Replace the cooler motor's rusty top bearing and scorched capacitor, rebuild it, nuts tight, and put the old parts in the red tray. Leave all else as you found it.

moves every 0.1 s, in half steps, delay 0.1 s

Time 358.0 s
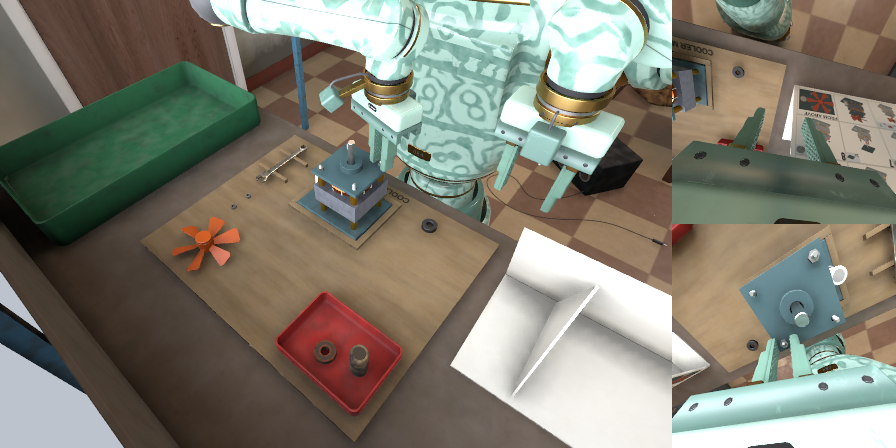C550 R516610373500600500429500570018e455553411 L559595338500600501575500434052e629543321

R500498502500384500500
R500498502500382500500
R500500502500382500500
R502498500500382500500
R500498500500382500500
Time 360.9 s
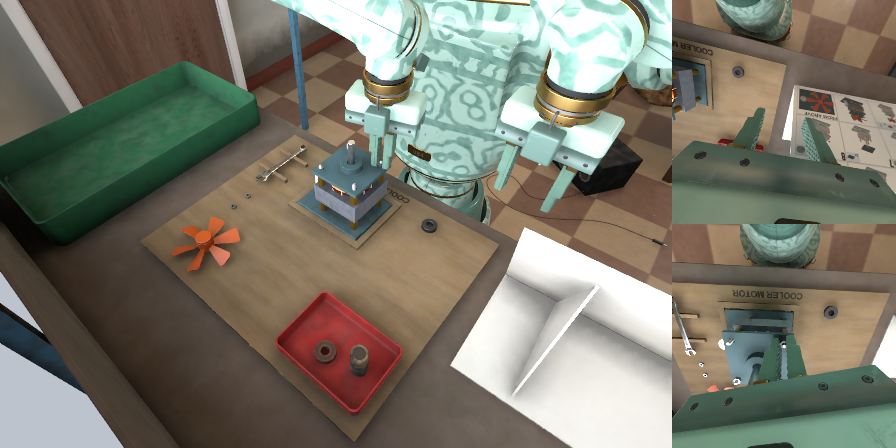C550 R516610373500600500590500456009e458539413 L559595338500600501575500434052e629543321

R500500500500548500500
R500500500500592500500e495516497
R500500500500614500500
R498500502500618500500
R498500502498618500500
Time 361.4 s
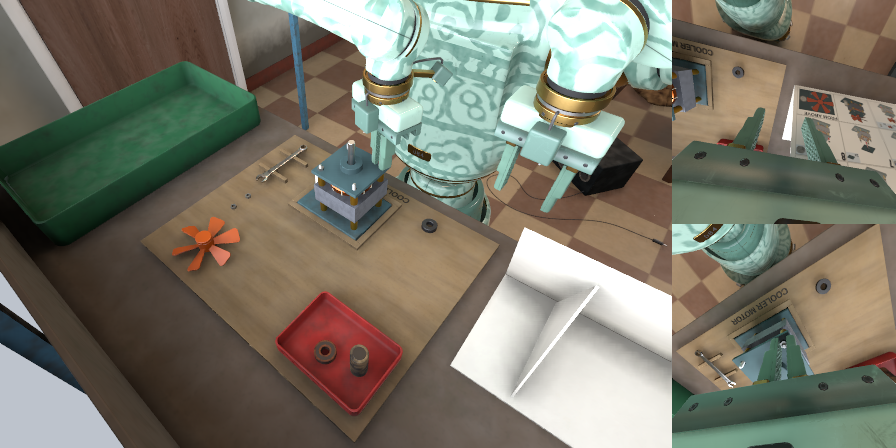C550 R516610373500600500533500406009e457542413 L559595338500600501575500434052e629543321

R498500502498618500500
R498500502500616500500
R498500502500618500500
R498500502500618500500
R498500502500618500500
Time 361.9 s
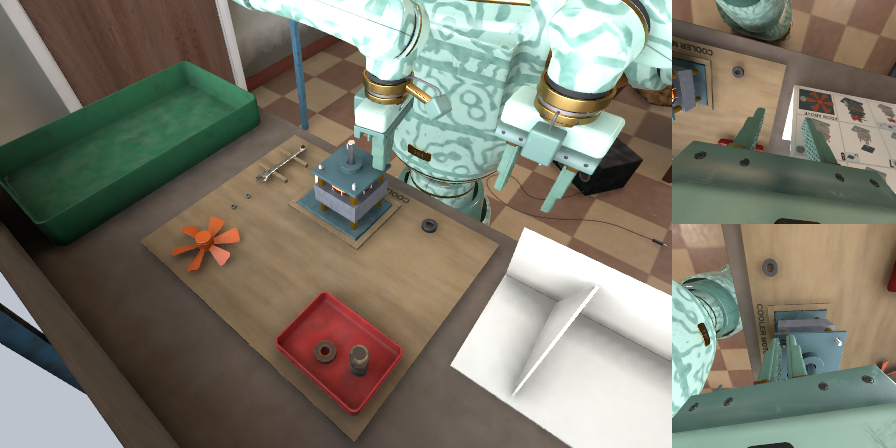C550 R516610373500600500432500427009e456545412 L559595338500600501575500434052e629543321

R498500502500618500500
R498500502500618500500
R498500502500618500500e493524497
R500500502500618500500
R500500502500618500500
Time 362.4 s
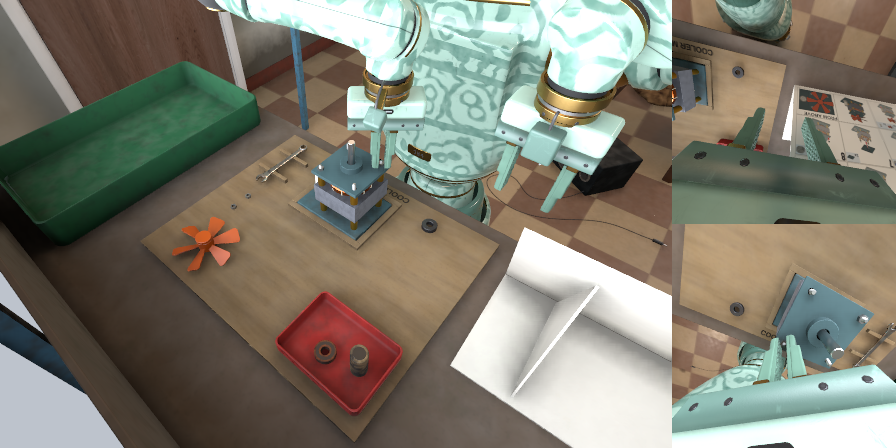C550 R516610373500600500407500537009e455551411 L559595338500600501575500434052e629543321

R500500502500618500500
R500500502500618500500
R500500502500618498500
R500500502500616498500e495534497
R500500502500616500500
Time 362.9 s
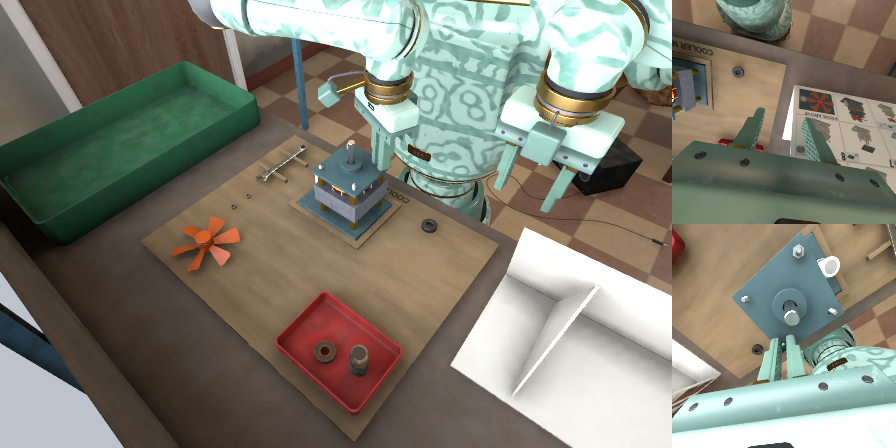C550 R516610373500600500490500599009e454557410 L559595338500600501575500434052e629543321

R500500502500618500500
R500500502500618500500
R500500502500618498500
R500500502500610498500
R500500502500570500500
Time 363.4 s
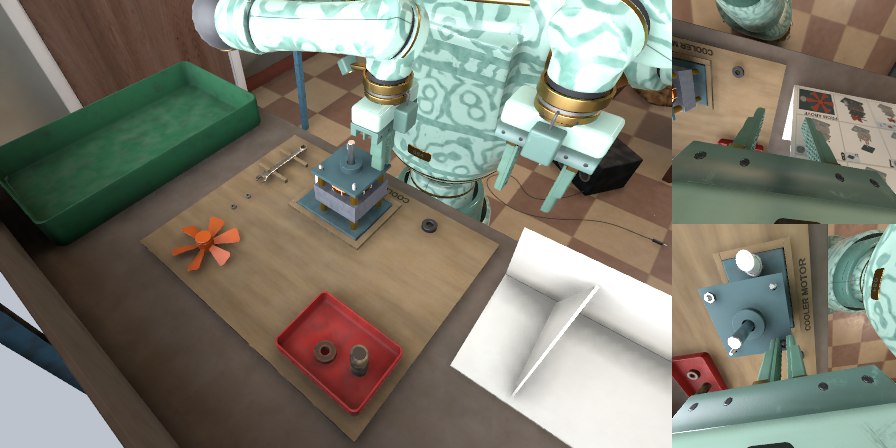C550 R516610373500600500576500565009e454565409 L559595338500600501575500434052e629543321

hold
hold
R500500500500500500500
R500500500500500500510
R500500500500500500509
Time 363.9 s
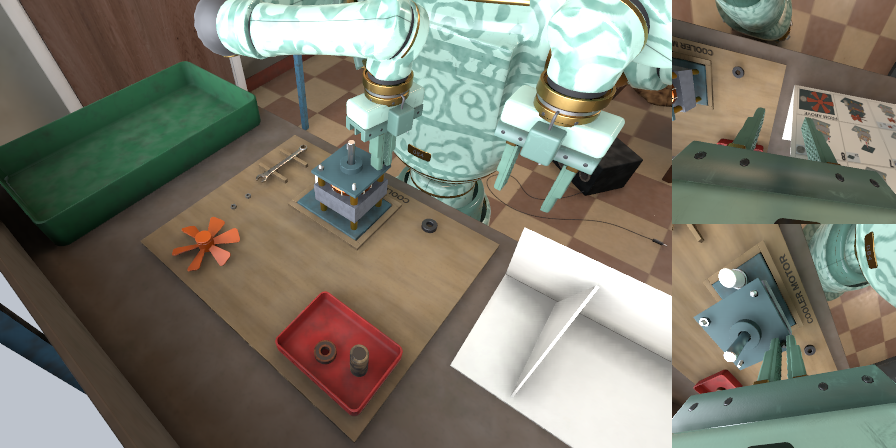C550 R516610373500600500583500556019e454566409 L559595338500600500575500434052e629543321

R500500502500492500500
R500498502500452500500
R500498502500408500500
R500498500500386500500
R500498500500382500500
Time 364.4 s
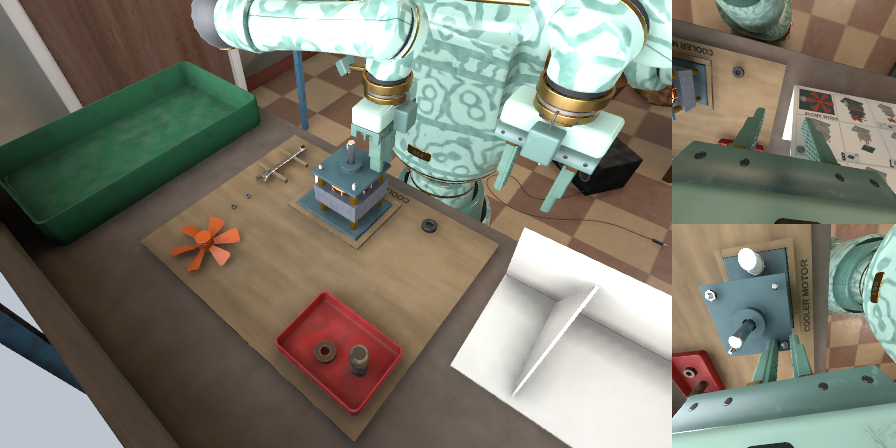C550 R516610373500600500540500592018e454561410 L559595338500600500575500434052e629543321

R500500500500382500500
R500500502500382500500e501478504
R500498502500382500500
R500498502500382500500
R500498500500384500500
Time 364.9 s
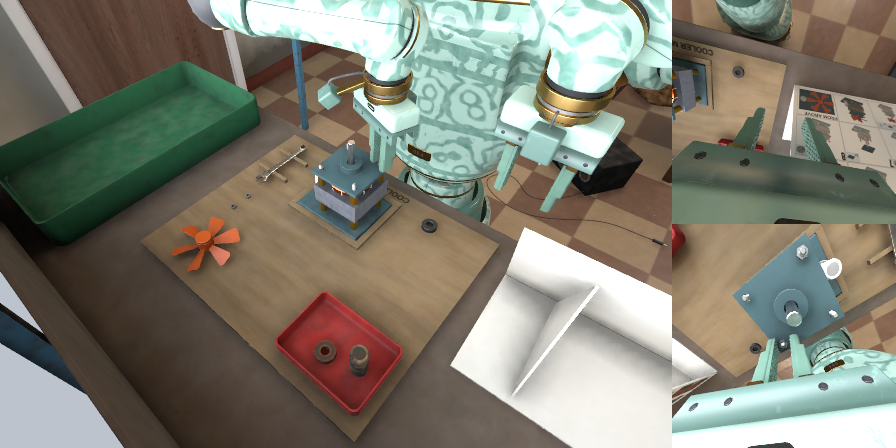C550 R516610373500600500437500577018e454554411 L559595338500600501575500434052e629543321

R500500500500384500500
R500500500500382500500
R500498502500382500500
R502498502500382500500
R502500502500382500500
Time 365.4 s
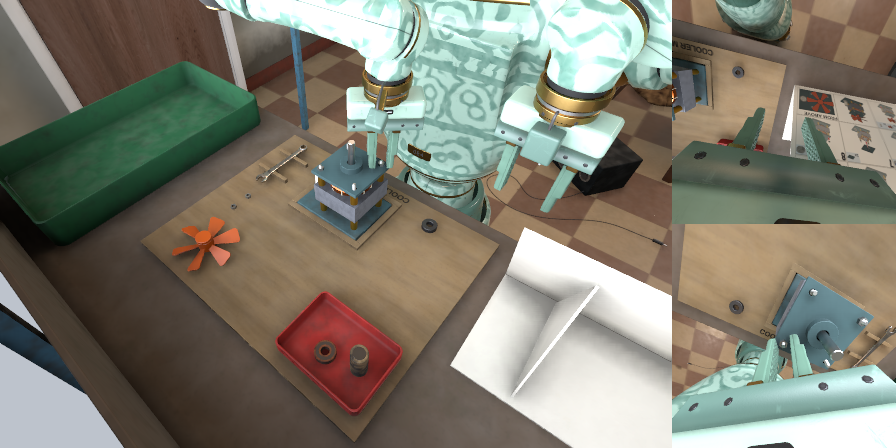C550 R516610373500600501402500480018e456548412 L559595338500600501575500434052e629543321

R500498500500382500500
R500498502500382500500
R500498500500382500500
R500500500500382500500
R500500500500384500500
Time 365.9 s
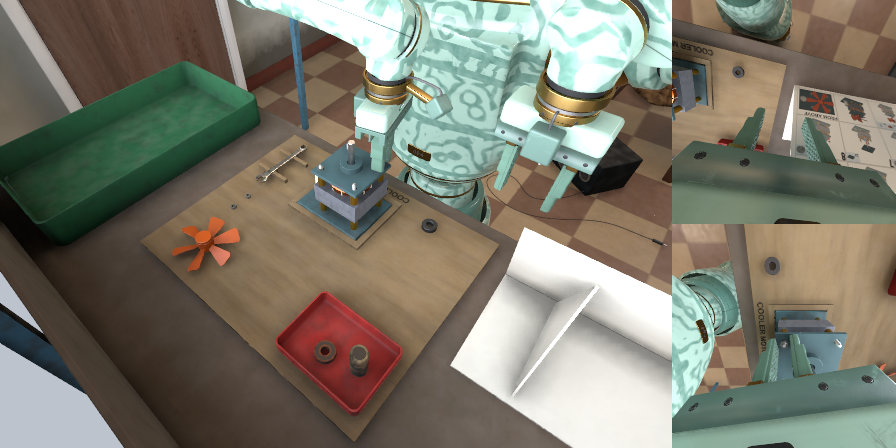C550 R516610373500600500483500401018e457543413 L559595338500600501575500434052e629543321

R500500502500384500500
R500498502500382500500
R500498502500382500500
R500498500500382500500
R500500500500390500500
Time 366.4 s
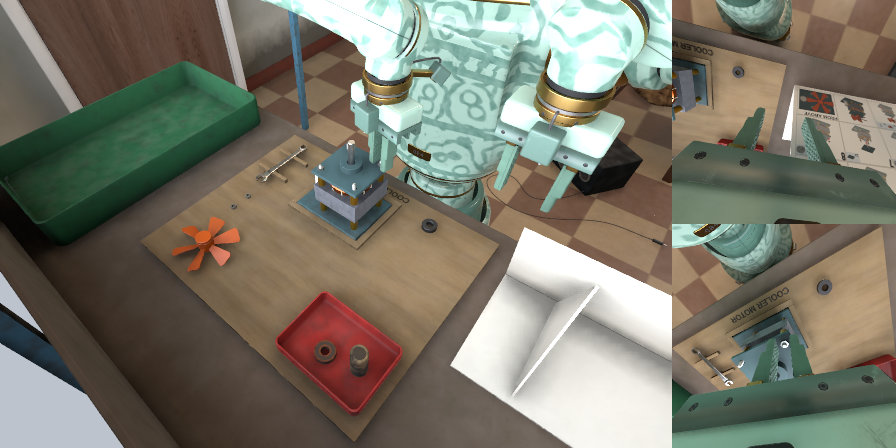C550 R516610373500600500579500439018e458540414 L559595338500600501575500434052e629543321

R500500500500430502500
hold
R502498502500496500500
hold
R500500502500500500482
hold
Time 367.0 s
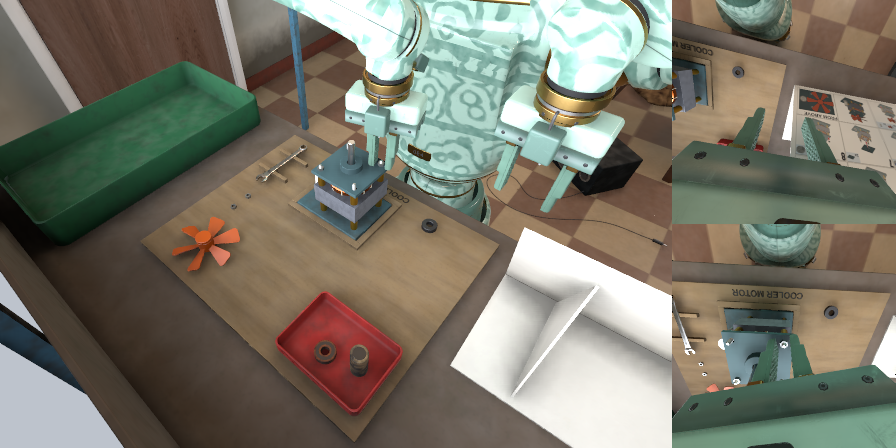C550 R516610373500600500590500457018e458539414 L559595338500600501575500434052e629543321

hold
hold
R500500500500508500500
R500500500500544500500
R500500500500584500500e495516497
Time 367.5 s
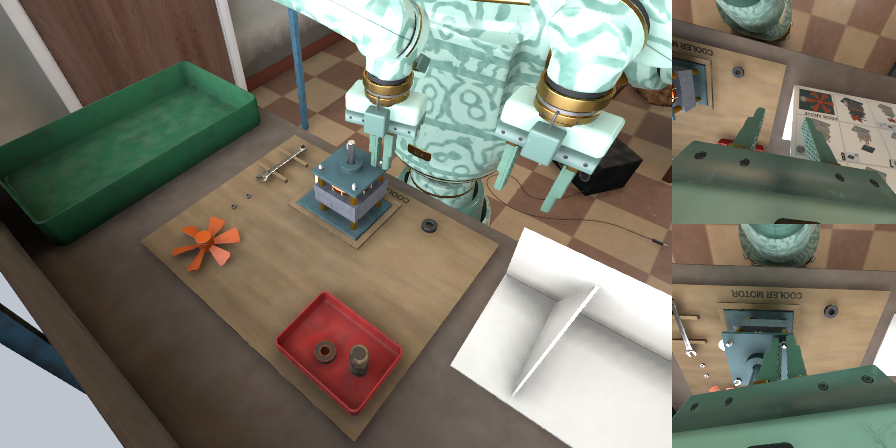C550 R516610373500600500579500438009e458539413 L559595338500600500575500434052e629543321

R500500500500602500500
R500500500500606498500
R500500502500606498500
R498500502500606500500
R498498502500606500500
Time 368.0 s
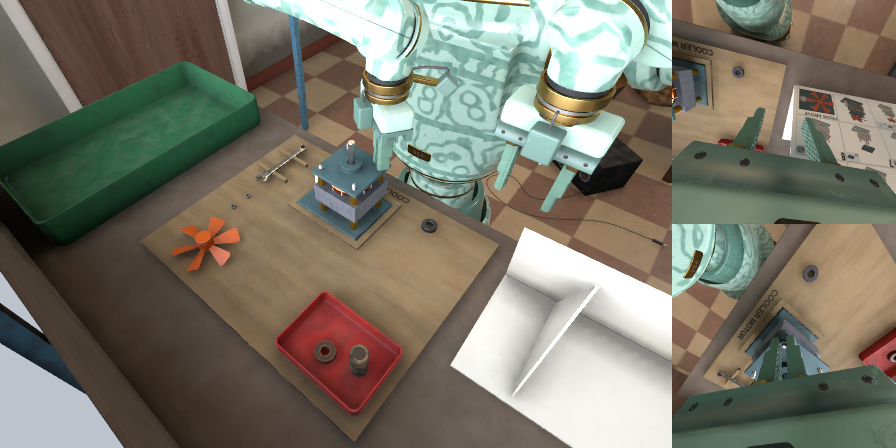C550 R516610373500600500502500400009e457543413 L559595338500600500575500434052e629543321

R498498502500606500500
R500498502500606500500
R500498502500606500500
R500498502500606500500
R498498502500606500500
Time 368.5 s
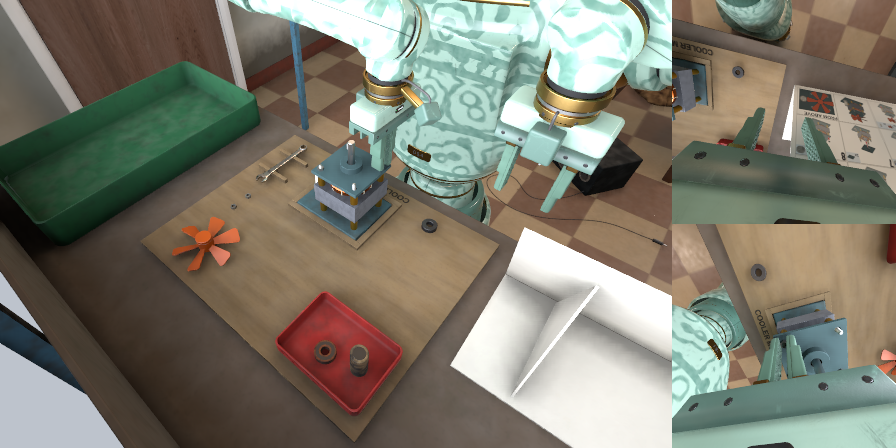C550 R516610373500600500418500443009e456546412 L559595338500600501575500434052e629543321

R500498502500606500500
R500498502500606500500
R500498502500606500500
R500498502500606500500e493526497
R500498502500606500500
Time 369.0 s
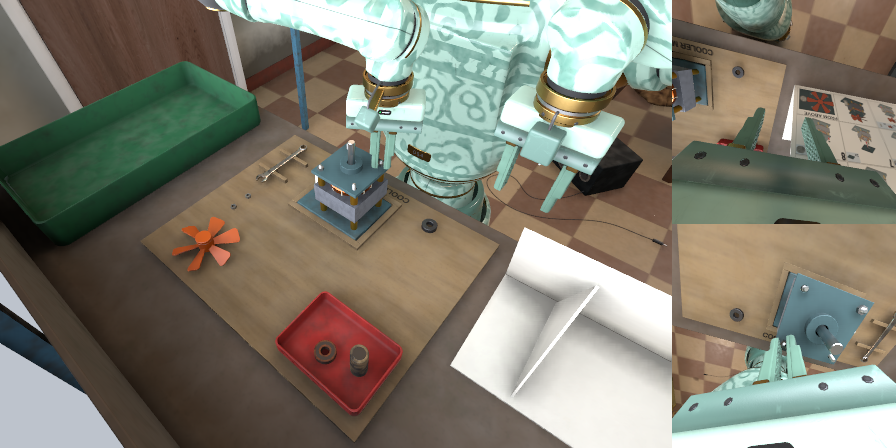C550 R516611373500600500407500536009e455551411 L559595338500600501575500434052e629543321

R500498502500606498500
R500498502500606498500
R500498502500606500500
R500498502500606500500
R500498502500604500500
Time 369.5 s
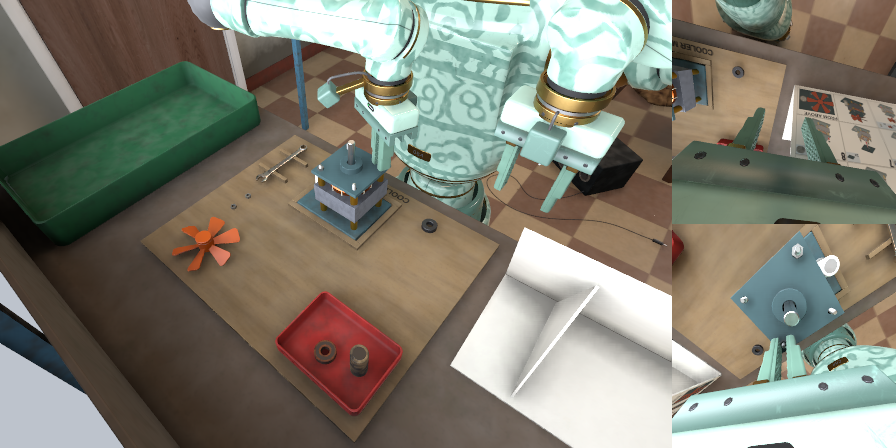C550 R516611373500600500478500598009e454557411 L559595338500600501575500434052e629543321

R500498502500584500500
R500498502500562500500
R500498502500540500500
R500498502500526500500
R500498502500518500500
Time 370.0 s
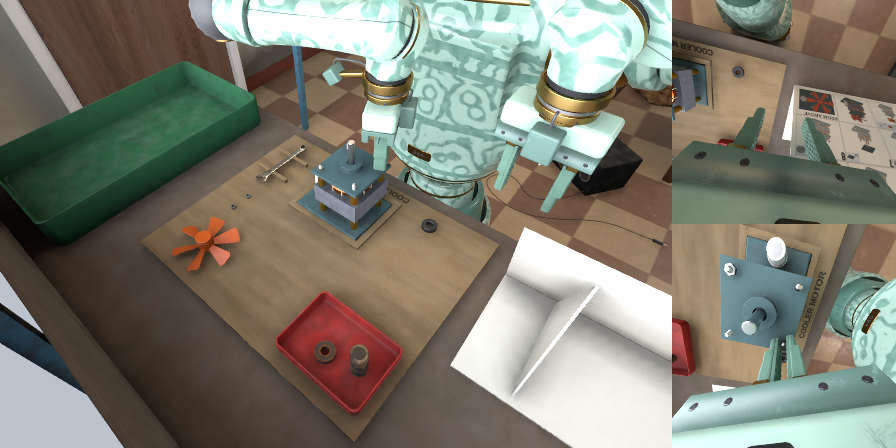C550 R516611373500600500530500595009e454560410 L559595338500600501575500434052e629543321

R500498502500518500500
R500498502500518500500
R500498502500518500500
R500498502500494500500
hold
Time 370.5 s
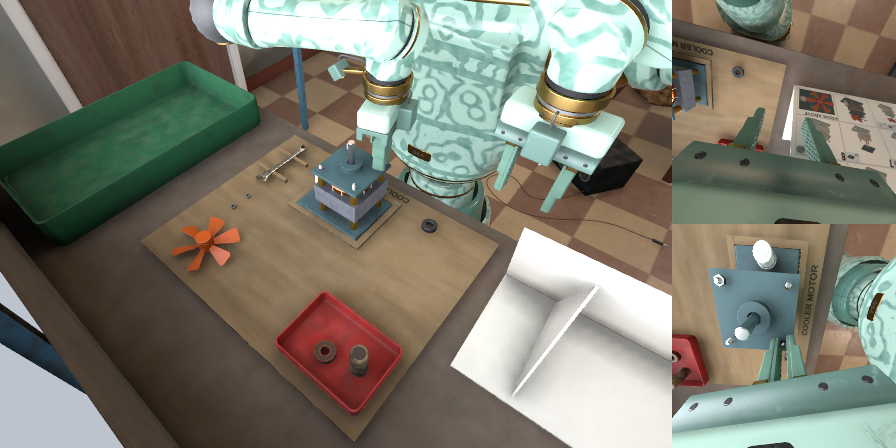C550 R516611373500600500539500592009e454561410 L559595338500600501575500434052e629543321

hold
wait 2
R500500502500498500515
hold
hold
R500498500
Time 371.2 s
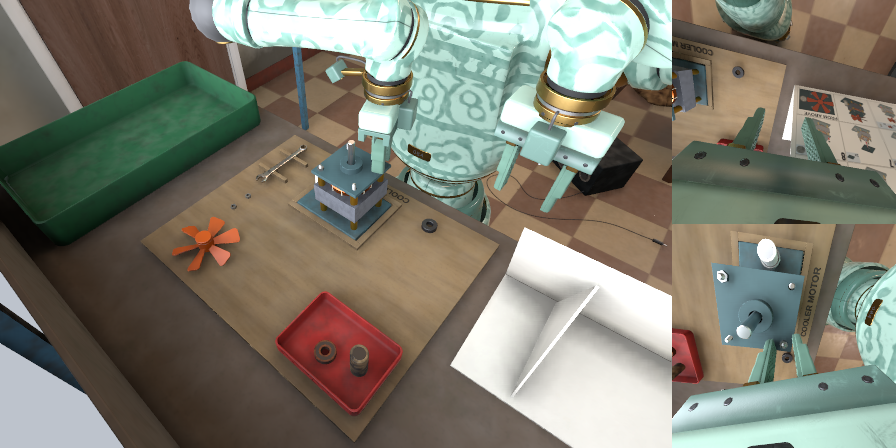C550 R515611373500600500536500593024e454561410 L559595338500600501575500434052e629543321

hold
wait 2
R500478502500498500500
R499460504500492500500
R494464511500466500500
R487480519500438500500
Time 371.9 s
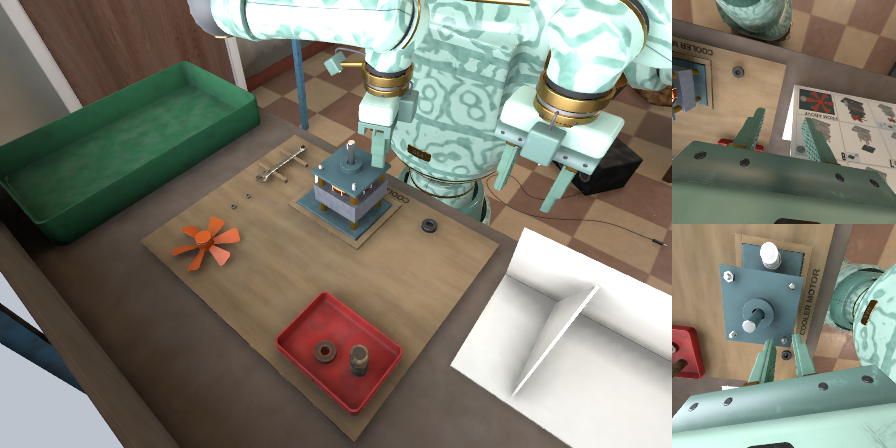C550 R515605373500600500531500595024e453556411 L559595338500600501575500434052e629543321

R482490524500416500500
R478496526500404500500
R479498528500398500500
R479498530500396500500
R477498531500396502500
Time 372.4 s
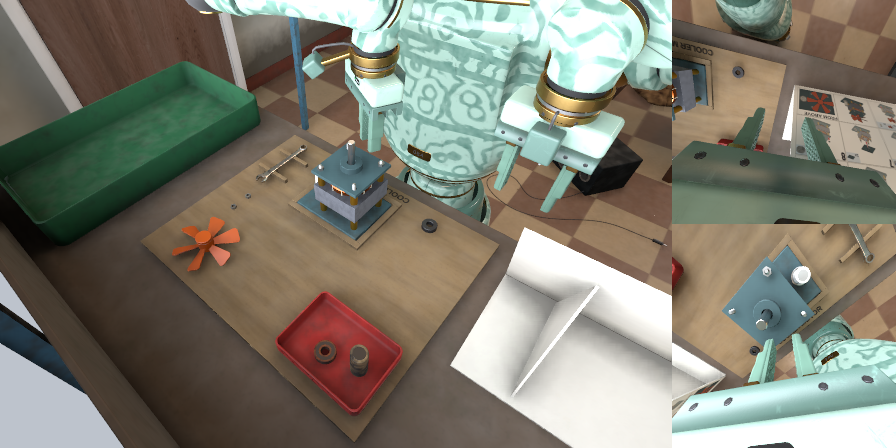C550 R510604380500600500451500587024e448550419 L559595338500600501575500434052e629543321

R477498529500398502500
R479498528500398500500
R479498528500398500500
R472502525500398500500
R465508521500398502500
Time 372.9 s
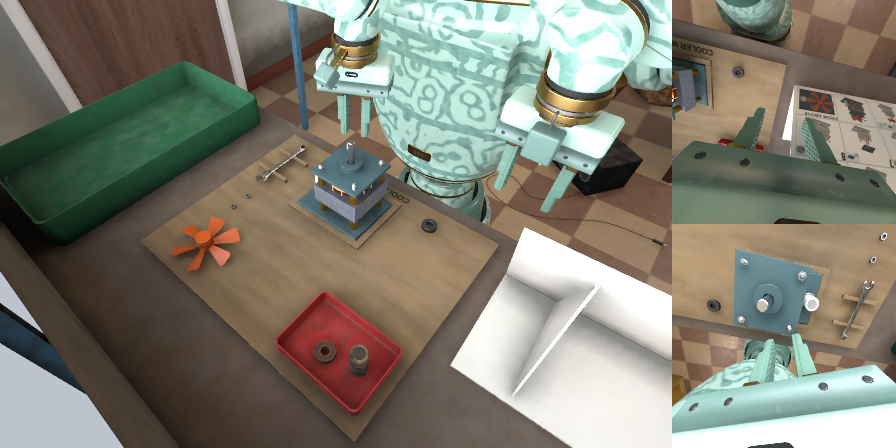C550 R504603388500600500401500510024e443546428 L559595338500600501575500434052e629543321

R445522508500396502500
R424536496500396500500
R412544488500398500500
R410546486500398502500
R410544486500396502500
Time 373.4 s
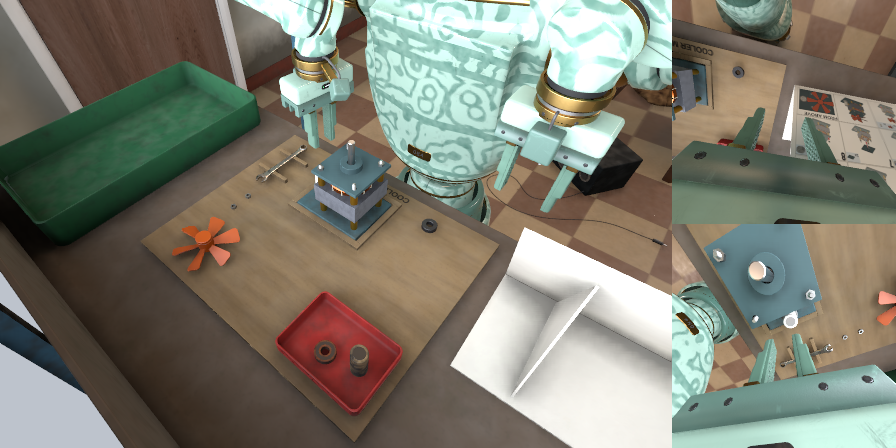C550 R486612388500600500434500425024e436548441 L559595338500600501575500434052e629543321

R410544486500396502500
R408546487500398502500
R412546488500400502500
R423540488498410500500
R435532490498424500500
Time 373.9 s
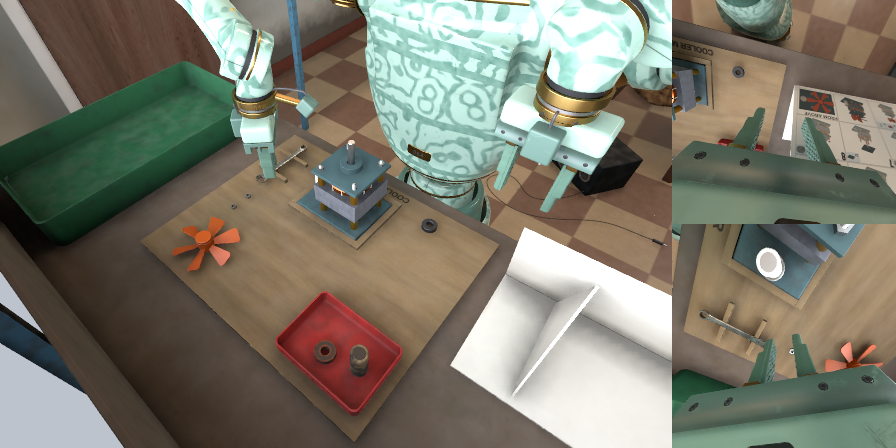C550 R462625384500600500521500402024e433552448 L559595338500600500575500434052e629543321

R452524493500444502500
R469516496500462502500
R486506499
R496500501498494502500
R500498500
